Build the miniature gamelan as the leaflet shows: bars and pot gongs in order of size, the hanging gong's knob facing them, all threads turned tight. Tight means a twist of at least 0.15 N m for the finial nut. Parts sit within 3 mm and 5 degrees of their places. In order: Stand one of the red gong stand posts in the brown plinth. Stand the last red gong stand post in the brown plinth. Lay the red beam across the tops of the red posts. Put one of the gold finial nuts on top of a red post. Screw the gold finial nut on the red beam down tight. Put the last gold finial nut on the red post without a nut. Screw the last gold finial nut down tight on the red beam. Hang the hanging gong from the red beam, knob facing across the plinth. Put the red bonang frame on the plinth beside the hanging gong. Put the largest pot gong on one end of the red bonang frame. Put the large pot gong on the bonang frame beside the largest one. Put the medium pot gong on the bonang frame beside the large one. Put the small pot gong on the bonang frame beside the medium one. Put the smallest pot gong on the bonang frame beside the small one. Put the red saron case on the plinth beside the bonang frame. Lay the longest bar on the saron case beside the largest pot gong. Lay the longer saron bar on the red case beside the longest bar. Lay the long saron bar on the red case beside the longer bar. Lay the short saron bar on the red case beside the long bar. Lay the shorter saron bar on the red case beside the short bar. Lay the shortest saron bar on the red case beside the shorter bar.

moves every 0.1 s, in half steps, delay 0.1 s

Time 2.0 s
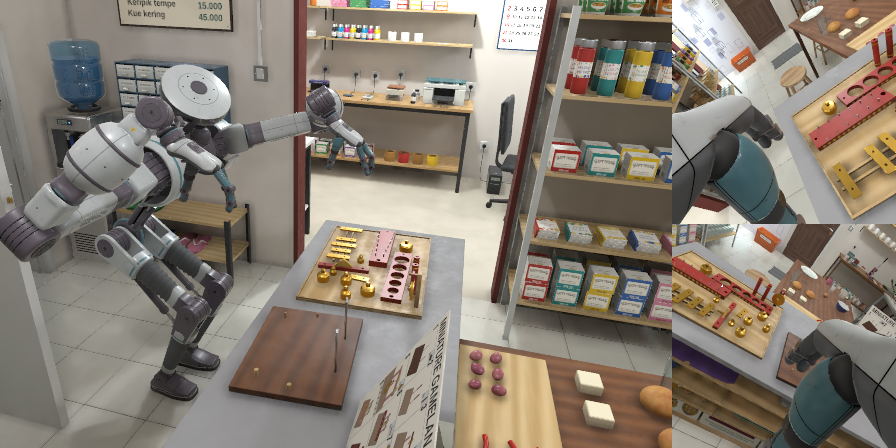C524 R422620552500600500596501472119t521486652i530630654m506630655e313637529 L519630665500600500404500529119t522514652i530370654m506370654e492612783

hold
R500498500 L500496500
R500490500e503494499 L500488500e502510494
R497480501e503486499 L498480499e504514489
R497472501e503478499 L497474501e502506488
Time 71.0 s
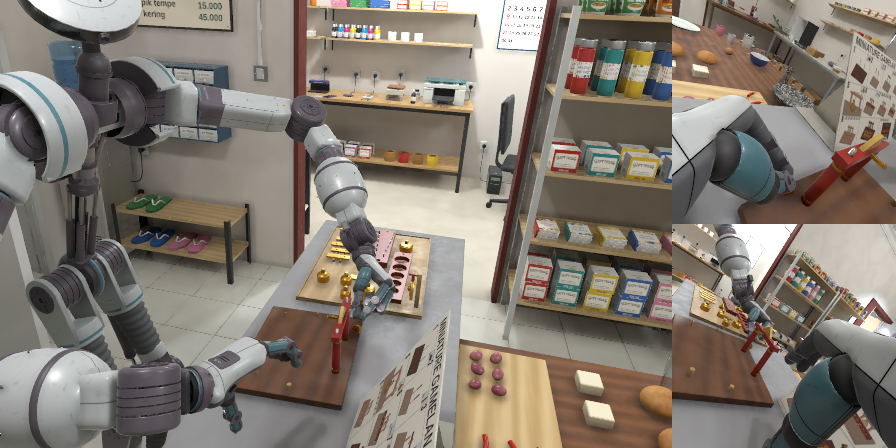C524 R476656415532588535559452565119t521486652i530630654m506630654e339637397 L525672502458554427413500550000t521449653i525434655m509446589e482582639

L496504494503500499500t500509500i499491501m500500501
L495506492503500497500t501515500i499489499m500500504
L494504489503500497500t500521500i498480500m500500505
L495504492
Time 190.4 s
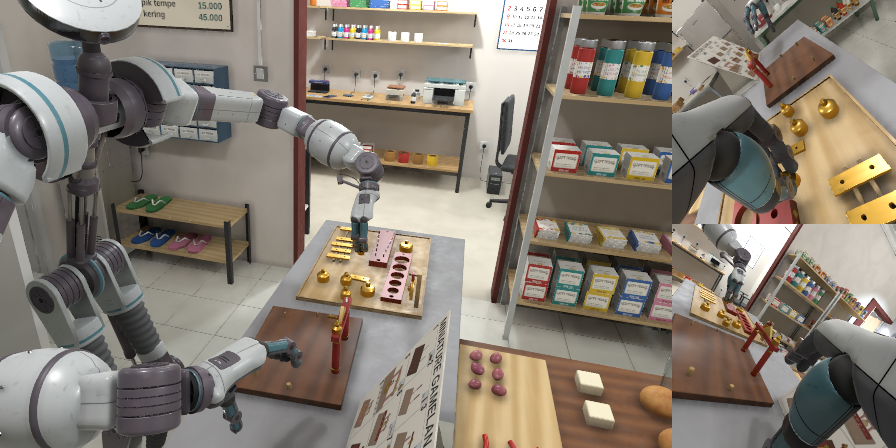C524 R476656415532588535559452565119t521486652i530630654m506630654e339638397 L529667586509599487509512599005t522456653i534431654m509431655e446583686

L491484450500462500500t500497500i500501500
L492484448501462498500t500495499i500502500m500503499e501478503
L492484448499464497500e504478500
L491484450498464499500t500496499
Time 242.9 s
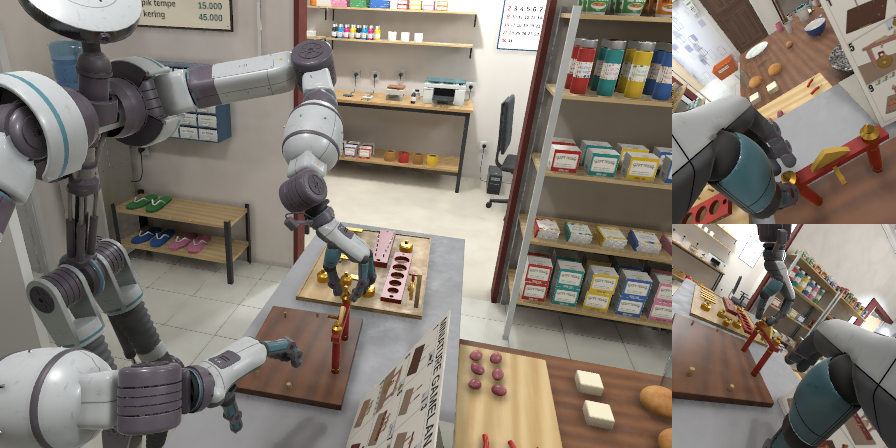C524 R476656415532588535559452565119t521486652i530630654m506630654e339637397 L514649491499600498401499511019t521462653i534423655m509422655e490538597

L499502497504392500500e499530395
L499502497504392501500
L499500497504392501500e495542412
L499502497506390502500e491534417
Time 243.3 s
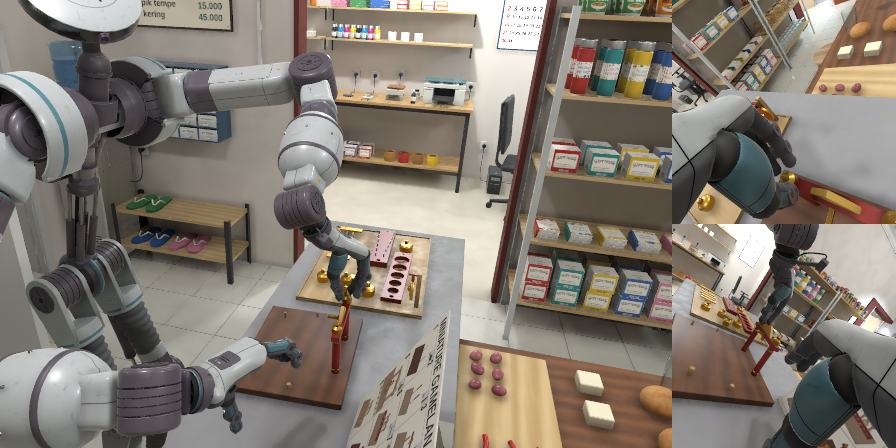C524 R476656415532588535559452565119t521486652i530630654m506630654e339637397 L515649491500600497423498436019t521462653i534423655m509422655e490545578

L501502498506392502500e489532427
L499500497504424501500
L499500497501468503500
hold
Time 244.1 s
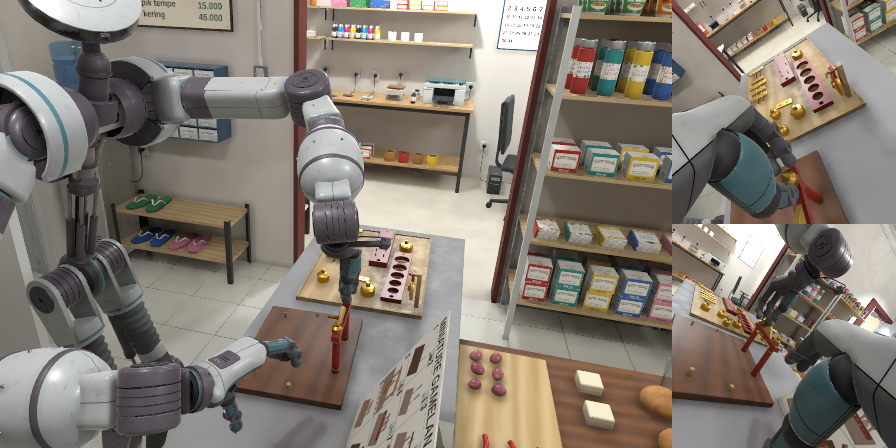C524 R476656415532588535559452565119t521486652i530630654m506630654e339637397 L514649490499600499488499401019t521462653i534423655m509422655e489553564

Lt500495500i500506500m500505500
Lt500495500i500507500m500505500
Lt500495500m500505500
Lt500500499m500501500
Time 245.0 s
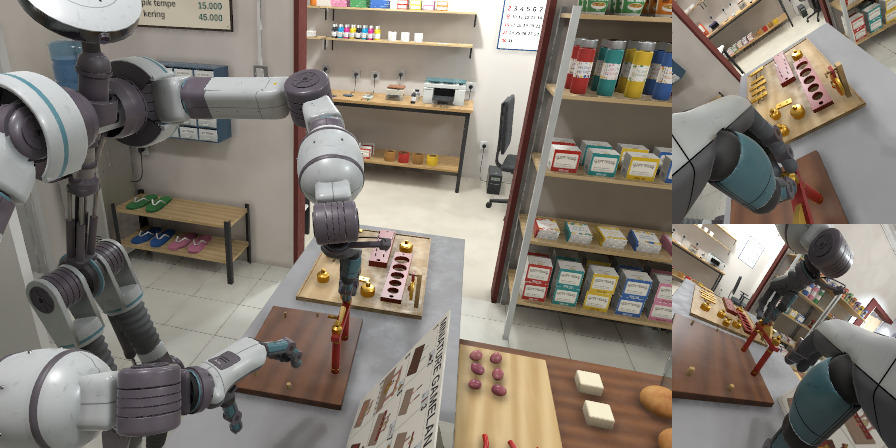C524 R476656415532588535559452565119t521486652i530630654m506630654e339637397 L515649490499600499488499401006t522455652i533431654m509427654e489553564

L500514500500540500500t501492498i499504499m500505498
L497512501500570500500t501490497i499504498m500506497e503470525
L497510501500594500500t501487496i499505498m499508497e503456542
L497510501500606500500t501485495i499506498e512480571
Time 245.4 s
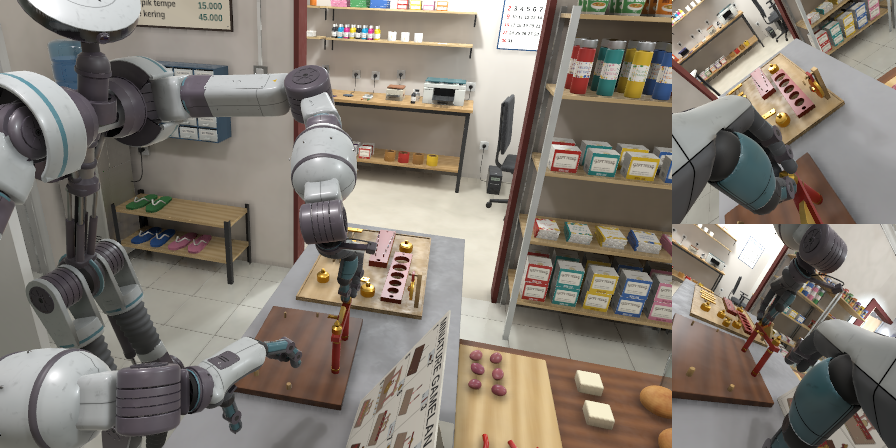C524 R476656415532588535559452565119t521486652i530630654m506630654e339637397 L514650491499600500459500409005t522455652i533432654m509427654e489549567

L497510501497606501500t501484495i499506498m499509497e513494590
L499510504497606501500e509486595
L499510502497608501500t501485495i499506498e502478597
L499510502499608502500t501486495i499505498m500507497e499482603
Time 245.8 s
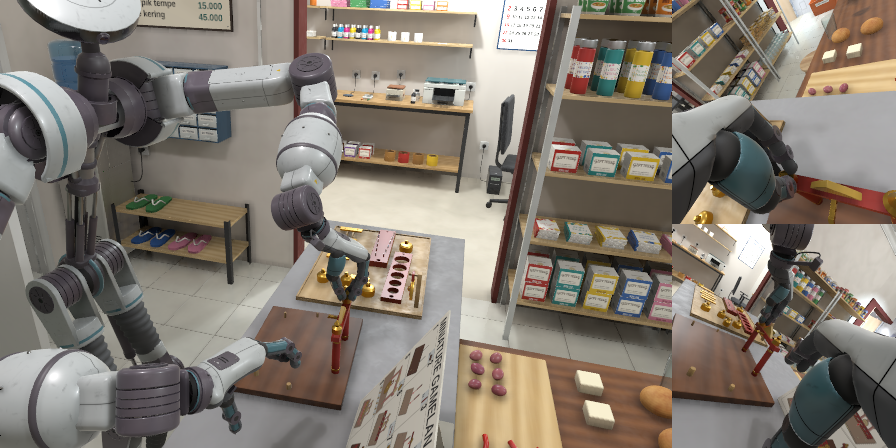C524 R476656415533588535559452565119t521486652i530630654m506630654e339638397 L514650491500600501407500464003t522454652i533433653m508428654e491544583

L500510504499606502500e495486603
L500510504497606503500t501487496i499504499e493490598
L500510504497602503500e490486582
L500512504497590503500e491482552
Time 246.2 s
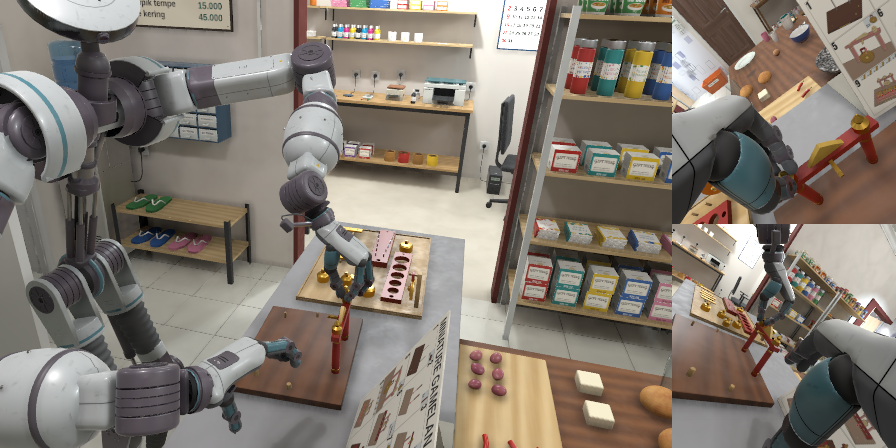C524 R476656415533588535559452565119t521486652i530630654m506630654e339637397 L514650491500600501409499541003t522454652i533434653m508428654e490539603

L501512503499580502500t501488496e489466517
L501512503499568502500t500489496m500506497e488452487
L501512503499548502500i499503498e490452470
L499512502499530502500
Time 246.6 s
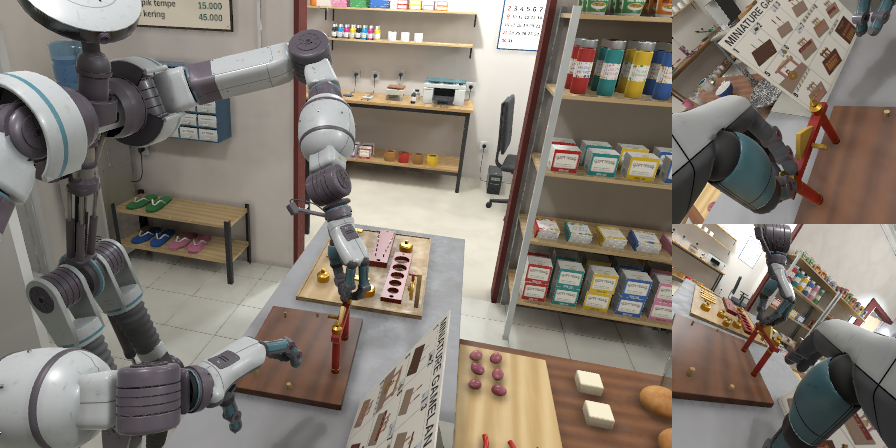C524 R476656415533588535559452565119t521486652i530630654m506630654e339637397 L514650491500600500452500588003t522454652i533434654m508428654e486528606

L501510503501524503500e493464463
L501510503501524503500t501486495i499505498m500508497e495480473
L502510501502524501500t501484495i499507498m500509497
L501510498502524501500t501483494m500509496
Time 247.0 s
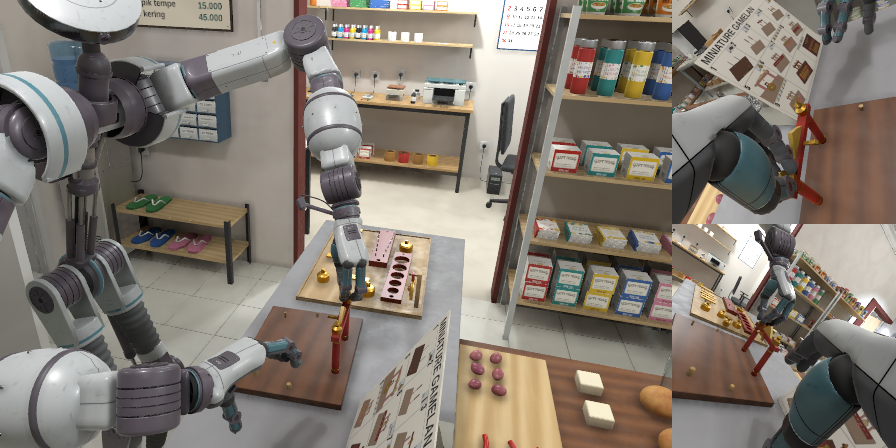C524 R476656415532588535559452565119t521486652i530630654m506630654e339637397 L514650491500600500469500595003t522454652i533433653m508428654e486525603

L502510501499524502500t501483494
L501512503499526502500t501484495i499504499m500507497e516600560
L502512501501534503500e512608552
L502512501501544503500t500486495
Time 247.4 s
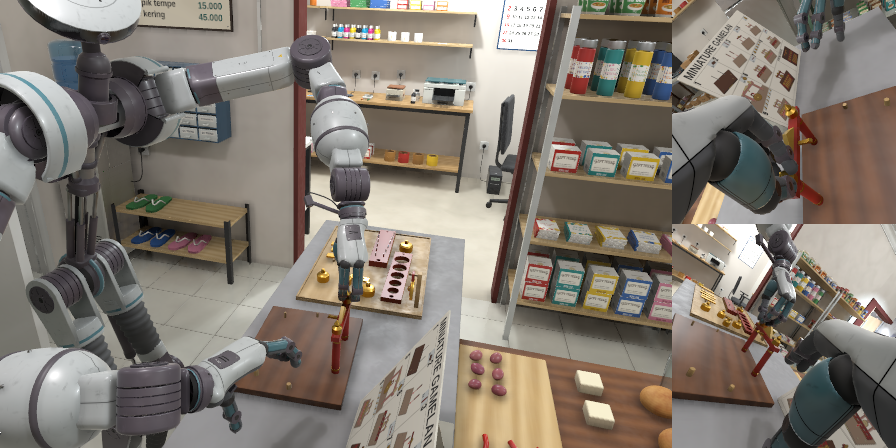C524 R476656415532588535559452565119t521486652i530630654m506630654e339637397 L514650491500600499485501599003t523454652i533434653m508428654e488538612

L502512501501552503500t500487496i499504498m500507497
L500512500499554502500t500488496
L500512500499564502500t500489496m500506497e507572477
L500512500502578501500i499503499e509562448
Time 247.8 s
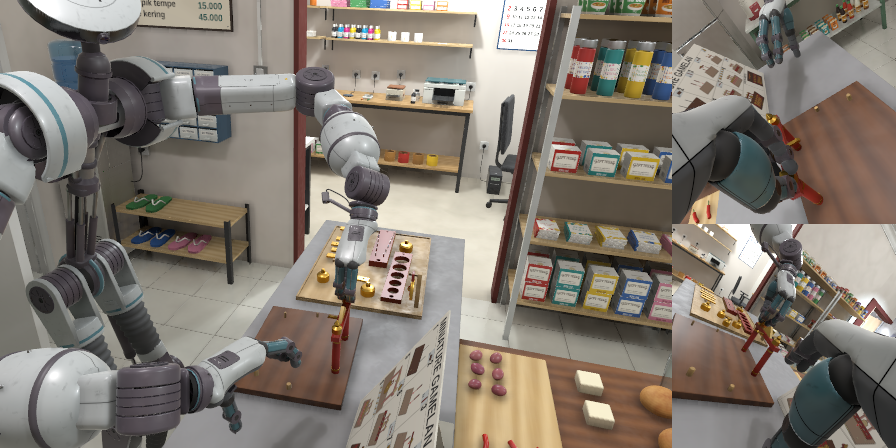C524 R476656415532588535559452565119t521486652i530630654m506630654e339637397 L515650491500600499521501598003t523454652i534433653m508428654e490559617

L501512498502588501500i499504498e512554423
L501512498504598501500t499488496i498505498m500507497e512542402
L501512498504604501500t499487495i498506498e508528383
L501512498502606501500t498485495i498507498m500507497e503516375
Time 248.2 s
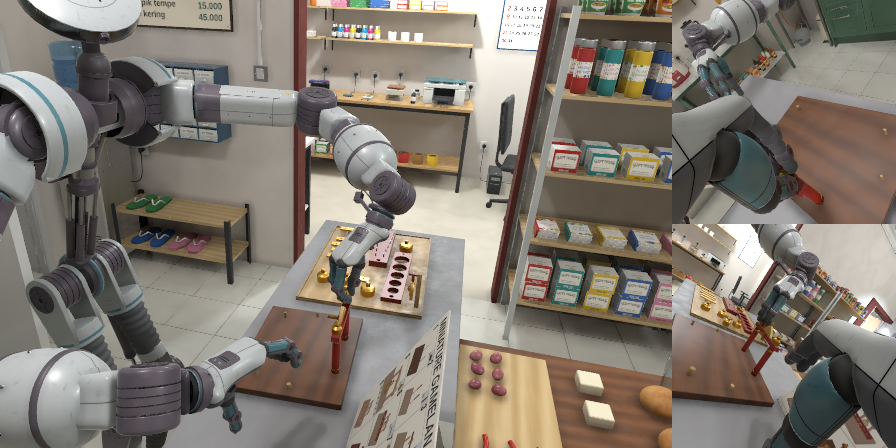C524 R476656415532588535559452565119t521486652i530630654m506630654e339638397 L515650491500600499581501558003t524454652i533432653m508429653e492571597

L498512499503608499500t499485495m500508497e496506376
L498512499505608498500e491488379
L498510499505590498500e490482402
L499510502504550500500t495487495i499506497m501503498e493492446
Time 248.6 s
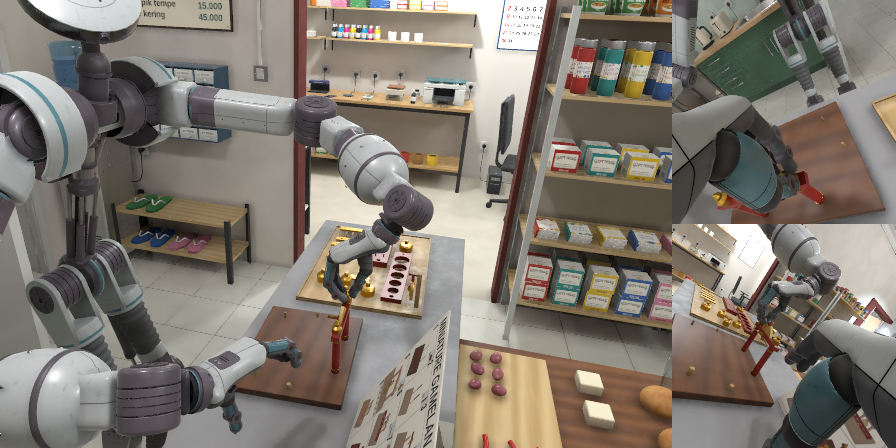C524 R476656415532588535559452565119t521486652i530630654m506630654e339637397 L515650491499600498600501493001t527453652i533432654m507431653e492570579

Lt493489496i499506498m501501499
L500510504503504499500t491490496m501499500
hold
L500508504t494494498i499504499
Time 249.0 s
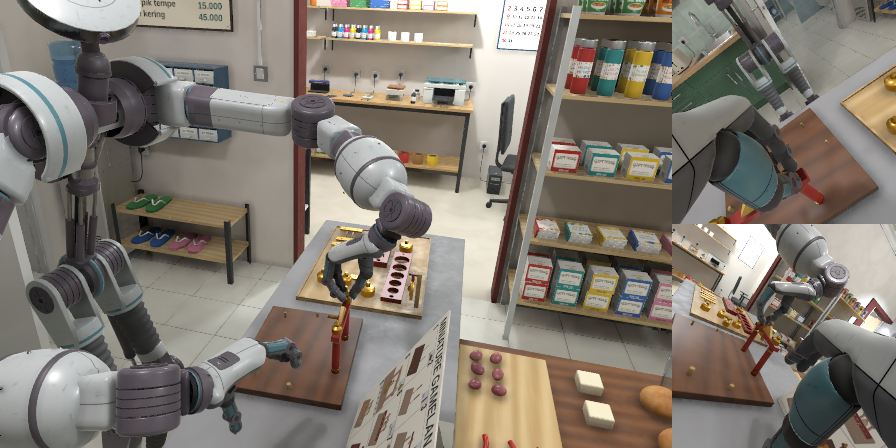C524 R476656415532588535559452565119t521486652i530630654m506630654e339637397 L515650490499600500596501472001t529453652i533431654m508433652e491569572

L500502504t499499500i500501500m501500500
L500496504t501500500i500499500m500499500
hold
Lt500500499i500499500m500498500
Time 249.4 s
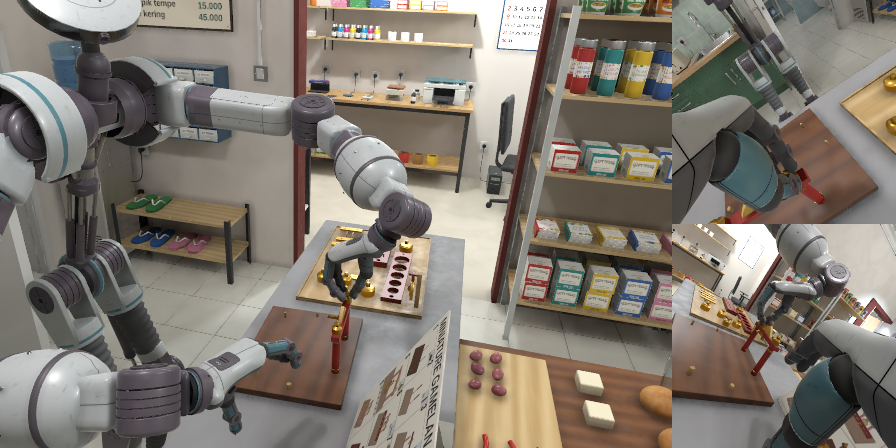C524 R476656415532588535559452565119t521486652i530630654m506630654e339637397 L515649490499600500596501472003t529455653i534430654m508433653e491569572

Lt500501500
L499500502500484500500t500504500i500497499m500495500
L501502503500446500500t500504500i499496499e507504550
L500504504498414499500
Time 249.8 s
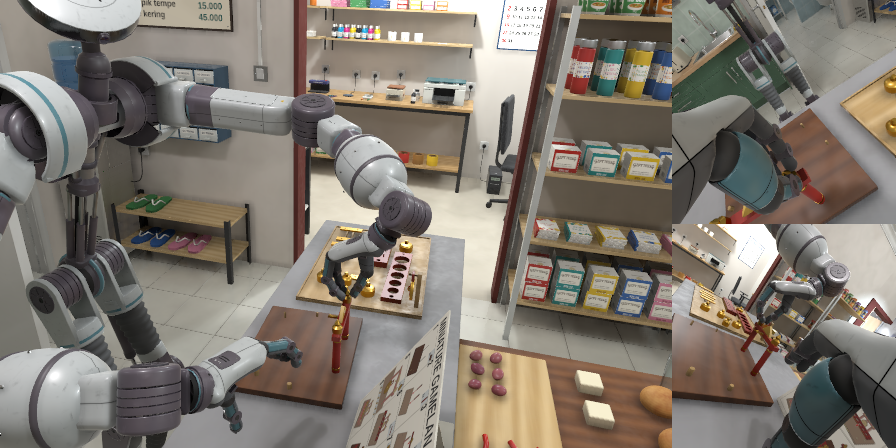C524 R476656415533588535559452565119t521486652i530630654m506630654e339637397 L515649490500600500598500481009t529457652i534427654m508429653e491569577

L500502504498400499500t499501500m500498500e508502608
L500500504497396501500t496501501i501498501m501497501e503494615
L499498502497396501500t494502501m501497501
L497502501496398500500t494502501m501497502e493480613
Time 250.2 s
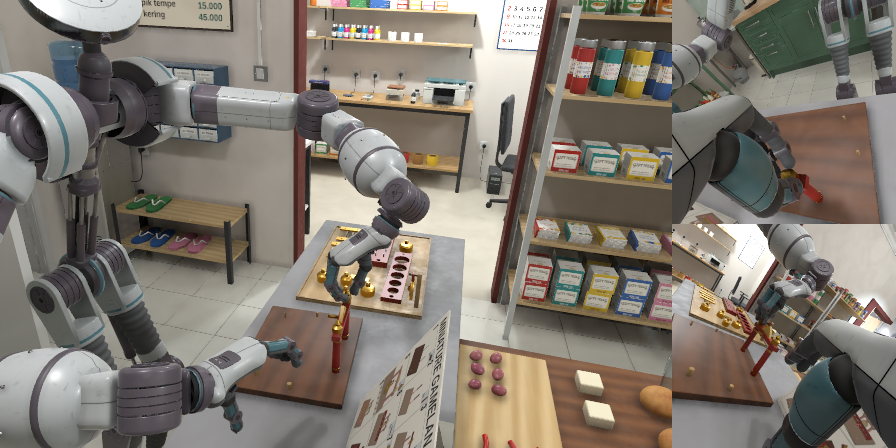C524 R476655415533588535559452565119t521486652i530630654m506630654e339637397 L516649491501600501590499544014t528459652i533424654m508426653e493568593

L497500501496402500500t496502500
L497496501496408500500e488448581
L496500500494422500500t499501500m500499500
L496498499494436498500i500499500e489430528
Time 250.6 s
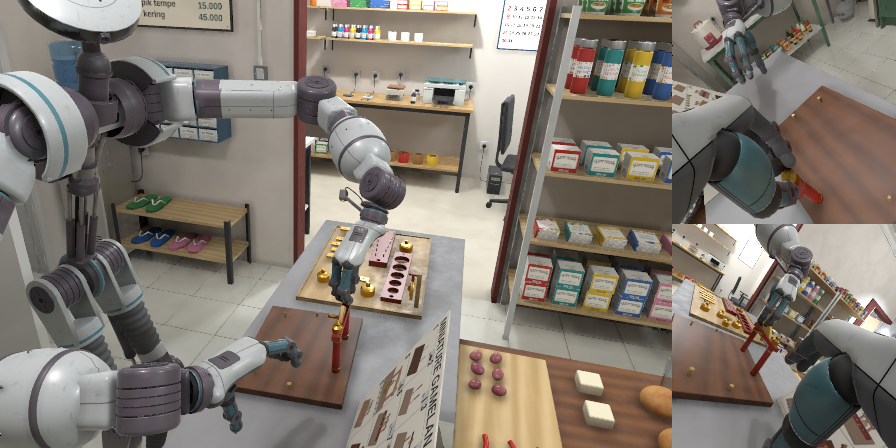C524 R476656415533588535559452565119t521486652i530630654m506630654e339638397 L515649491499600502538498593018t522461653i534423655m509423655e491560613

L498500499496442499500e489410500
L498498499498458499500
L496502500497480501500
hold
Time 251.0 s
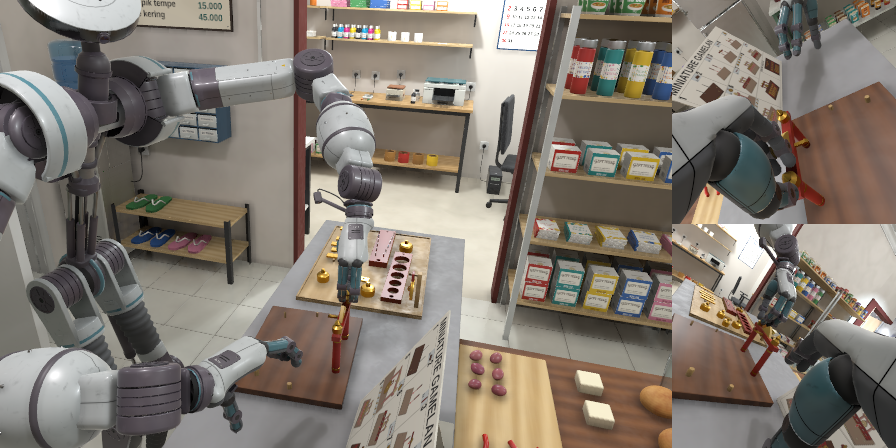C524 R476656415532588536559452565119t521486652i530630654m506630654e339637397 L514649491499600500495500600020t522462653i534422655m509422655e489543614

hold
hold
hold
Lt500498500i500502500m500503500
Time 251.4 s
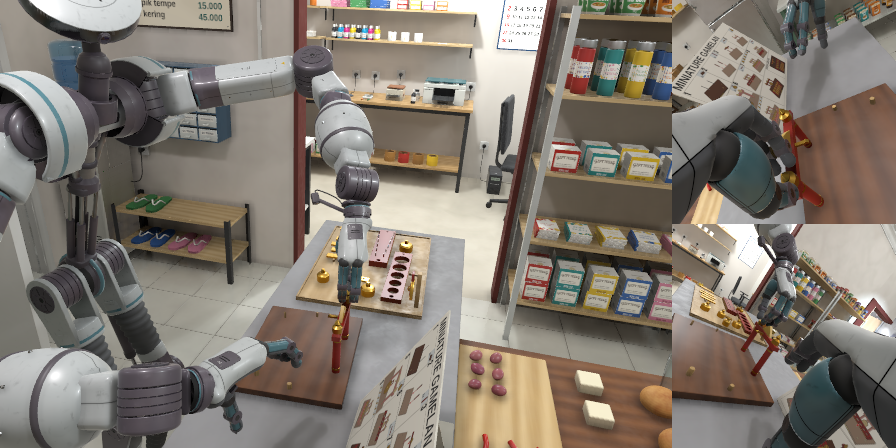C524 R476656415532588535559452565119t521486652i530630654m506630654e339637397 L515649492499600499494501600020t522462653i534422655m509422655e489543615

Lt500495500i500505500m500505500
Lm500505500
L502502501t499496500i500505500m500506500
Lt499501500i500505500m500506500
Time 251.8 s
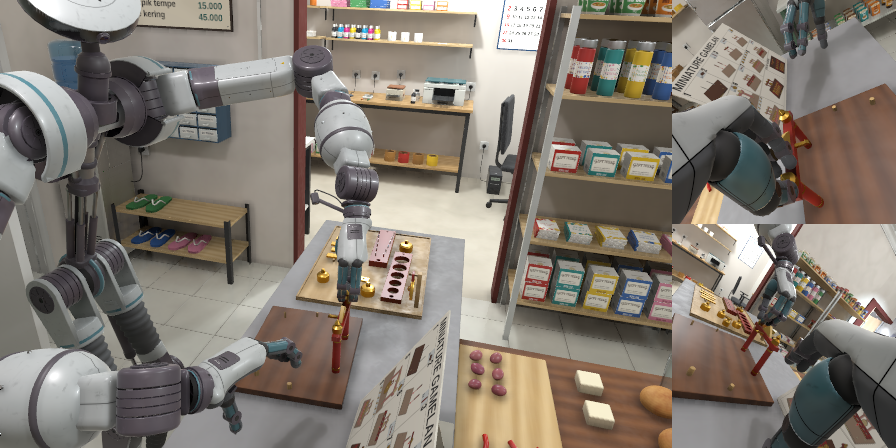C524 R476656415532588535559452565119t521486652i530630654m506630654e339637397 L514649491499600499494501600012t522458653i534426655m509426655e489543615

Li500505500m500506500
Lt500501500i500506500m500501499
Lt500499500m500502499
Lt501488497i498504498m500507497
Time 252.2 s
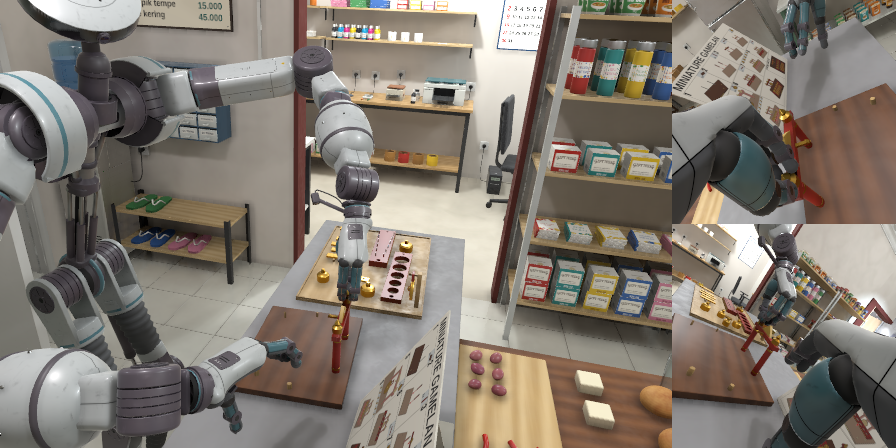C524 R476656415532588535559452565119t521486652i530630654m506630654e339637397 L515649491499600499495501600008t521459653i534432655m509431656e489543615

Lt502479493i497507496m499511495
L499502502
L497508501m499512494
L497516501503500499500t502481493i499507497m499513494
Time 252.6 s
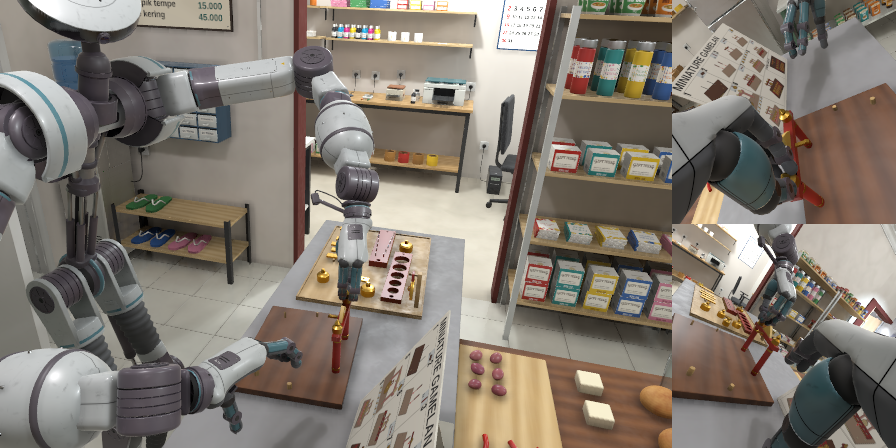C524 R476656415532588535559452565119t521486652i530630654m506630654e339637397 L515649491500600499495501600004t521456653i533434654m509430655e489543615

L499526502t503478492i499508497m499514493
L499536504t503475491i498509497m499515493
L499542504t503474490i498509496
L499548504503500503500
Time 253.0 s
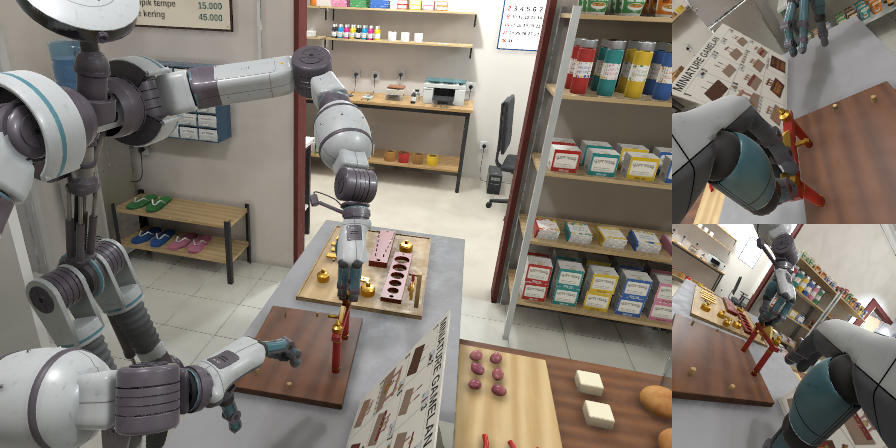C524 R475656415532588535559452565119t521486652i530630654m506630654e339637397 L515650491501600498494502600003t521456653i533435653m509431655e489543614

hold
hold
hold
hold
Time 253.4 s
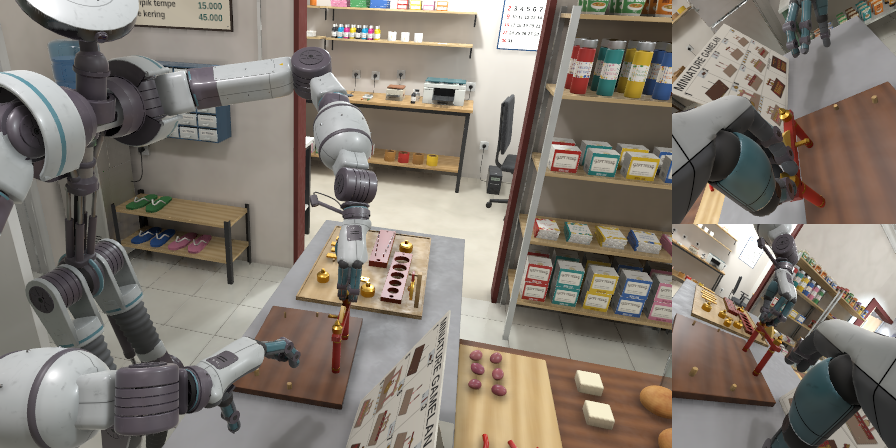C524 R475656416532588535559452565119t521486652i530630654m506630654e339638397 L515650491501600498494502600003t521456652i533436653m510431655e489544614

L499548504506526502500e509564504
L499548504504550501500e511606511
L499548504503564503500e510614497
L499548504503570503500e508600473
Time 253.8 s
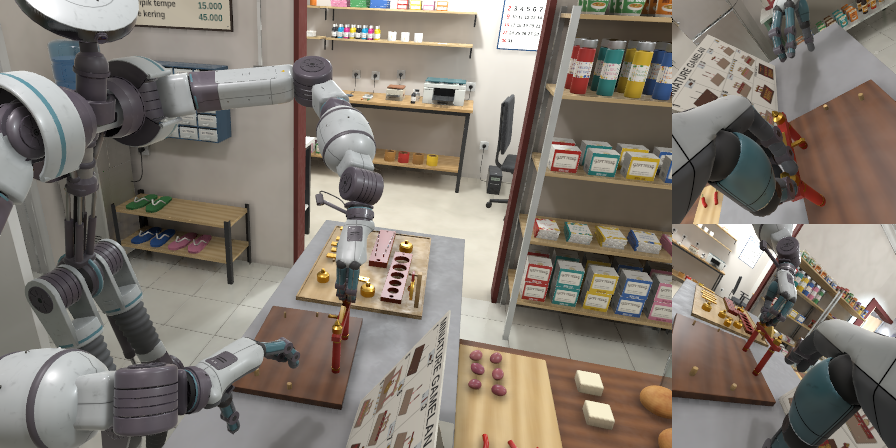C524 R475656415532588535559452565119t521486652i530630654m506630654e339638397 L515650491501600499511501599003t523456652i533435653m510431655e490553616

L499548504503574503500e509582454
L499548504504574501500e508564439
L499548504504556501500
L499548504504528501500
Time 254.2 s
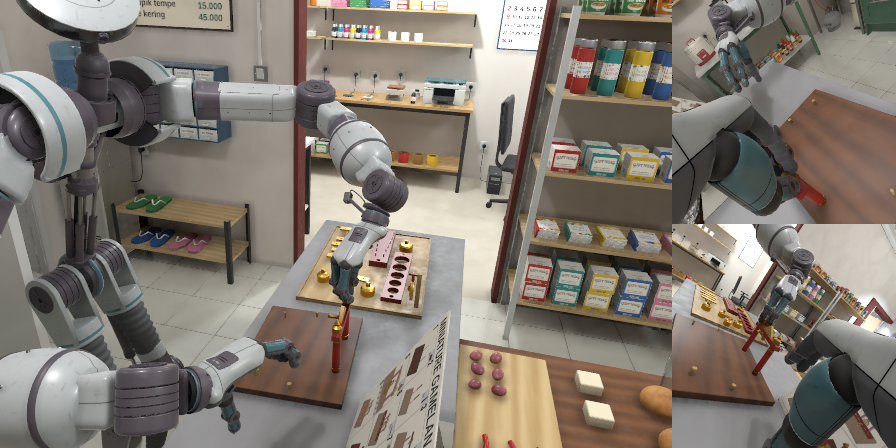C524 R475656415532588535559452565119t521486652i530630654m506630654e339638397 L515650491500600498559502581003t526456652i534433653m509433655e492566609

hold
hold
L498544506t497476492m498510494
L498522506t498488496i499505498m499505497
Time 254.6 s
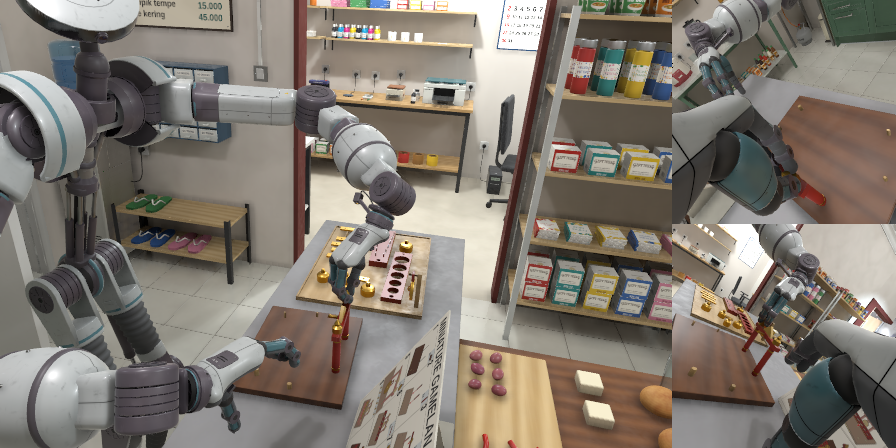C524 R475656415532588535559452565119t521486652i530630654m506630654e339637397 L515650491500600498567501574002t527456652i534433653m509434654e492568605

L498500506t501500500i500499500m501500500
L499494504t501501500m501500500
Lt501501500m501500500
Lt500501500i499500500m500500499
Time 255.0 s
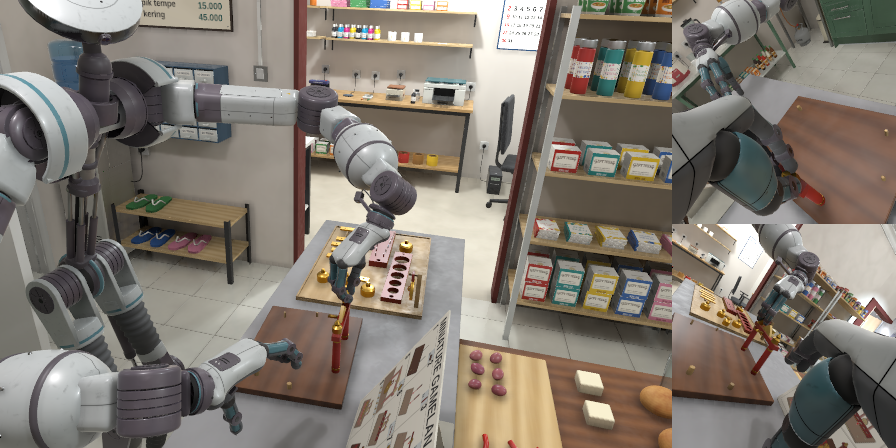C524 R476656415532588535559452565119t521486652i530630654m506630654e339638397 L515649491499600500568501574005t528457652i534431654m509432655e492568606

L497500503500494500500t500502500i500499500m500499499e499490502
L499504502502466501500t499506500i500495500m500496499e496478528
L499506502502436501500t497506500i500493500m500492498
L499504504498422499500t496504501m500491500e489450556
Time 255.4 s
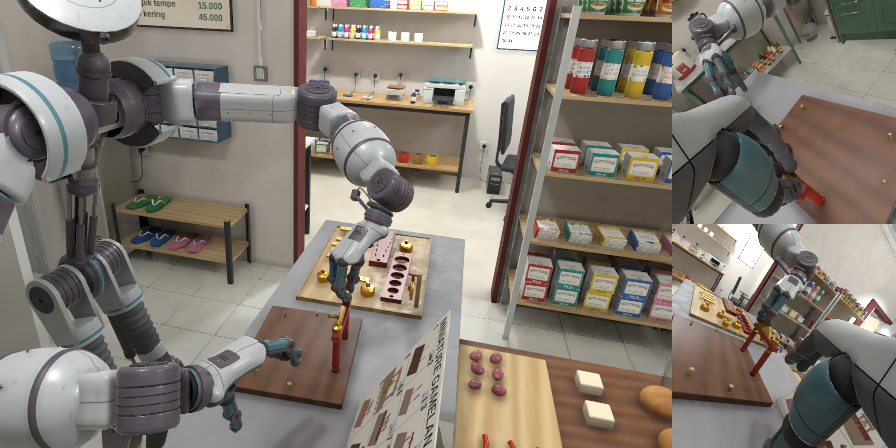C524 R476655415533588535559452565119t521486652i530630654m506630654e339637397 L515649491500600500560500580010t527459652i534429654m509430655e492565609

L497502503498424499500t496501501m500495501
L496500500497450501500t497499501i500498501m500499501
L494504498497480501500t498498500
hold
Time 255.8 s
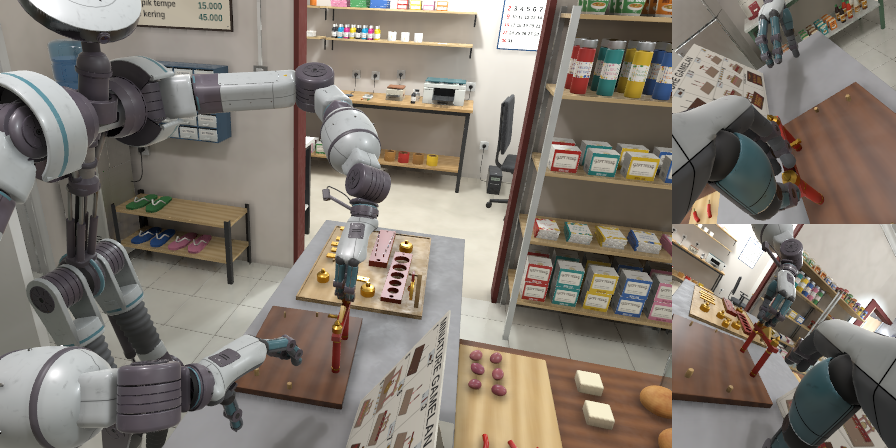C524 R476655415533588535558452565119t521486652i530630654m506630654e339637397 L515648492499600500514500599020t523463653i534423654m509422655e490553617

hold
hold
hold
hold
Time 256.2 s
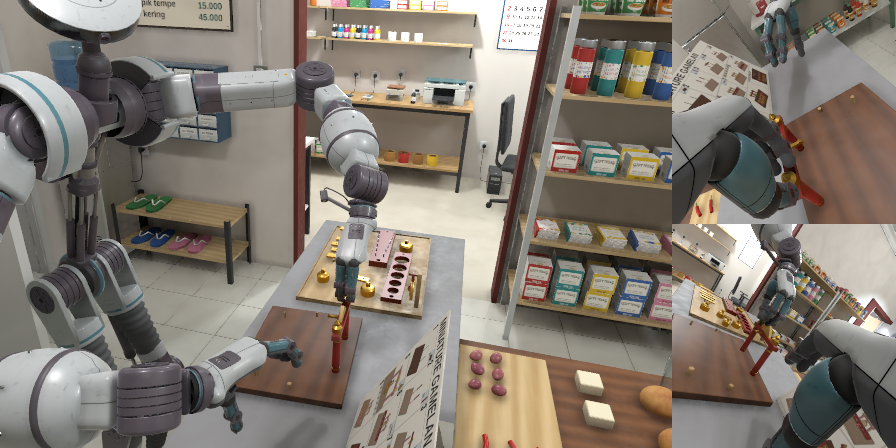C524 R476655415533588535559452565119t521486652i530630654m506630654e339637397 L515649492499600500512501599019t522462653i534422655m509422655e490553618

L498506499
hold
L499506502
hold
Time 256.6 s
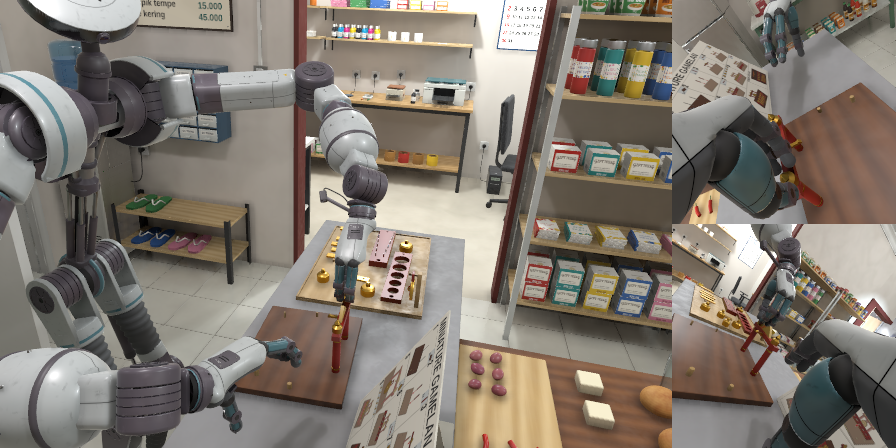C524 R476656415533588535559452565119t521486652i530630654m506630654e339637397 L514649492499600500512501599019t522462653i534422655m509422655e490553617

hold
Lt500498500i500503500m500503500
Lt500495500i500506500m500506500
hold
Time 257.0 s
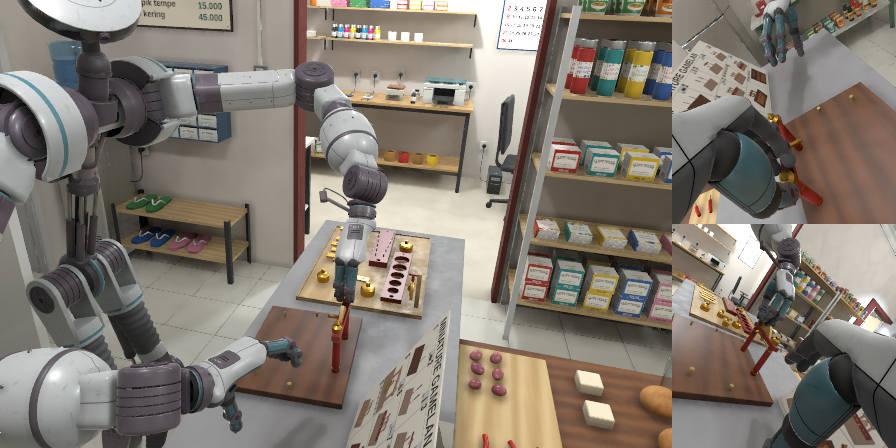C524 R476656415533588535559452565119t521486652i530630654m506630654e339637397 L514649492499600500512501599017t522461653i534424655m509424655e489553618

Lt499496500i500506500m500506500
L500502500t499496500i500506500m500501500
Lt500496500i500506500
Lt500498499i500502499m500504498
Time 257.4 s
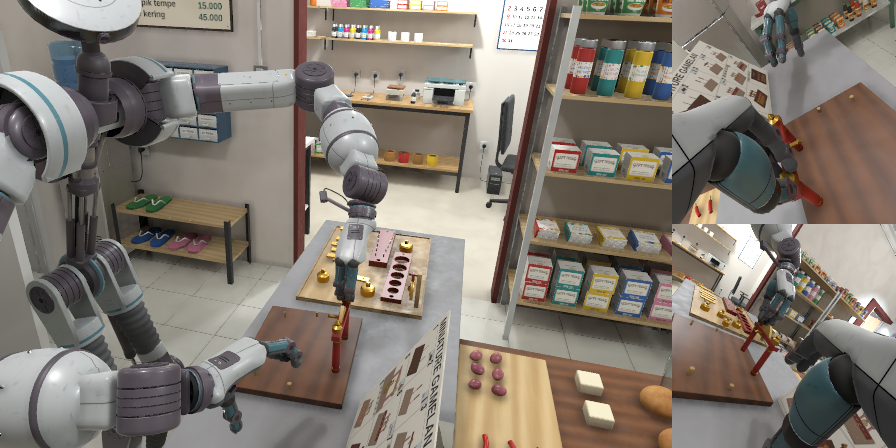C524 R476656415532588535559452565119t521486652i530630654m506630654e339637397 L514649492499600499512501599008t522457653i534430655m509428655e490553618

Lt501488496i499505497m499509496
Lt502481493i498508496m499513495
Lt502479492i498508497m499513494
L500506500t502482494i499505498m499512495
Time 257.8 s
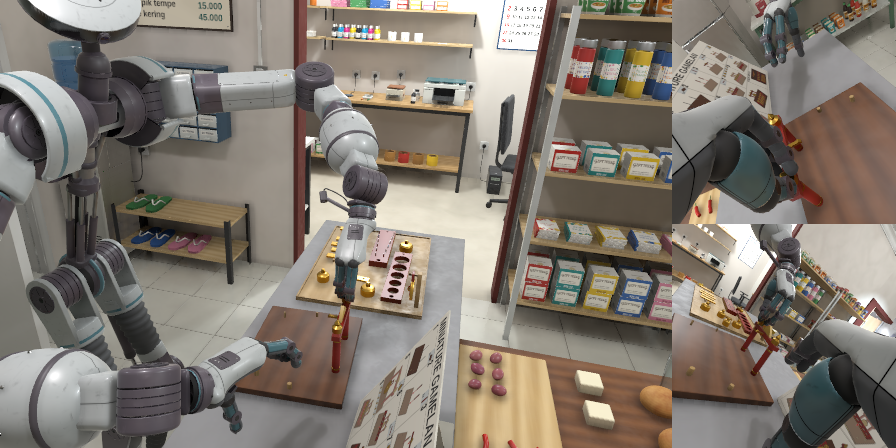C524 R476656415532588535559452565119t521486652i530630654m506630654e339637397 L514649492499600499512501599003t522455653i533435653m509428655e489554618

L499512502e502496494
L499522502t502479492i498506497m498513494e503500493
L499532502t502477491i498507497m498515493e503510493
L499540502t503474490i498508497m499515493e503516493
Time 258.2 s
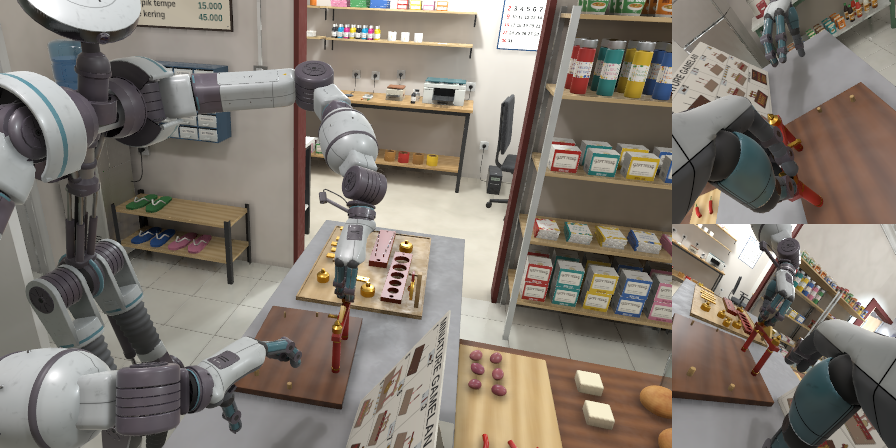C524 R475656415533588535559452565119t521486652i530630654m506630654e339637397 L514650492500600498512502599002t521455653i533436653m508428655e490553617

L502546501e504520491
L502550501504500501500e505522491
hold
L501550503t503479493i498505498m499513495
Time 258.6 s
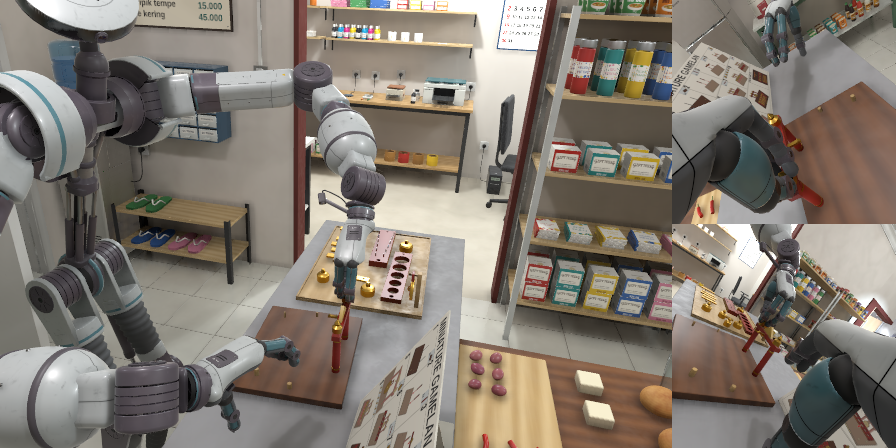C524 R475656416532588535559452565119t521486652i530630654m506630654e339637397 L514650492501600498512502599002t521454652i533437653m509428655e490554617

Lt502484495i499503499m499511496
Lt502488497i499501500m500509497
L502550501504512501500t501493498i500499500m500507498
L504550501504538501500t501496499i500497501m501505499
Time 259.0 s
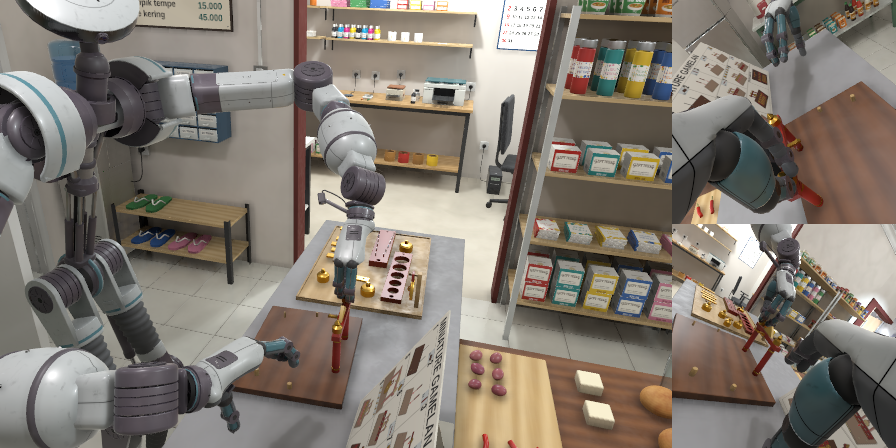C524 R475656416532588535559452565119t521486652i530630654m506630654e339638397 L514650492501600498513502599002t521454653i533437653m508428655e490554617

L504550501503562503500e508584469
L504550501503572503500
L502550501504572501500
L502550501504572501500e508552428
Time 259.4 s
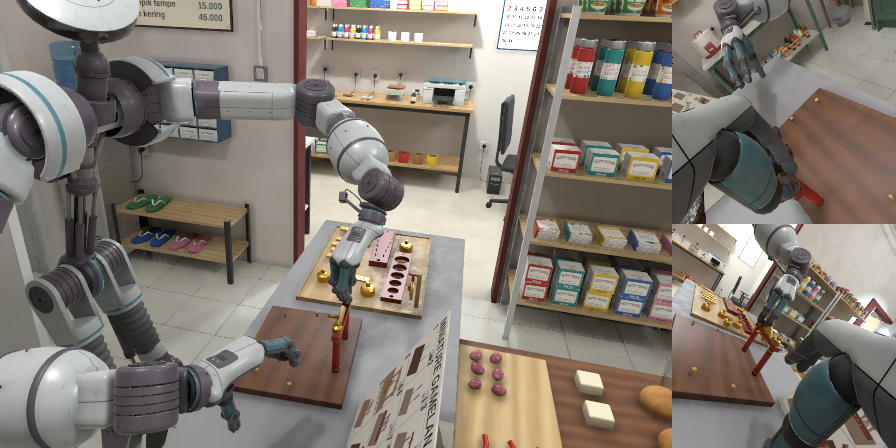C524 R475656415532588535559452565119t521486652i530630654m506630654e339637397 L514650492500600498554501584003t526455652i533434653m509429655e491565612

L502548501504564501500e506538429
L502548501504536501500e502528456
hold
hold
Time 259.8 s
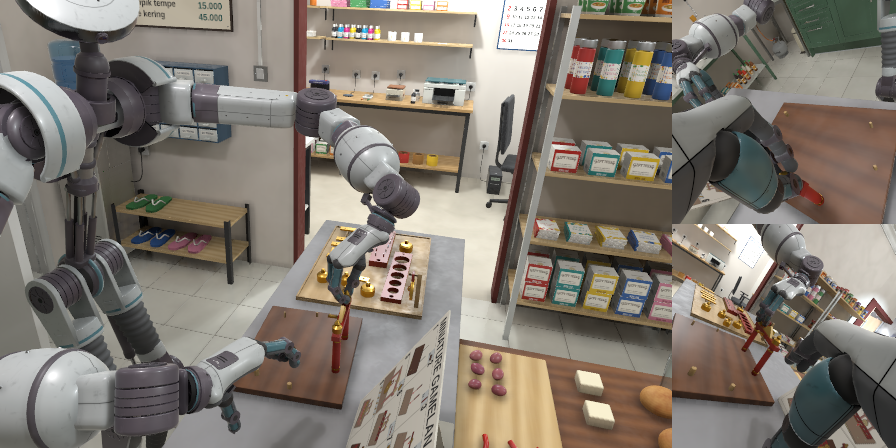C524 R475656415532588535559452565119t521486652i530630654m506630654e339637397 L515650491500600499579500561004t530454652i534430655m509430654e492569601

hold
L500522504t495498500i499502499m500502499
L500500504t499500500i500501500m500501500
L501496503t500501500i500499500m500499500
